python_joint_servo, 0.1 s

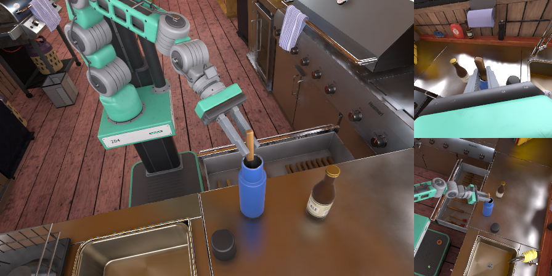R joints -50 -1 15 105 21 7 10, 545 385 1100, 76 34 -55, 43 -90 3, 19. Torso joints 499. Camera 904 281 1523, -70 3 -71, 17 98 -13
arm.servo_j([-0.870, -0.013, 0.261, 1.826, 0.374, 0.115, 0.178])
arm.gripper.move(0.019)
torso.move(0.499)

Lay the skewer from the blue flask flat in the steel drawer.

arm.servo_j([-0.871, -0.020, 0.250, 1.816, 0.376, 0.141, 0.168])
arm.gripper.move(0.001)
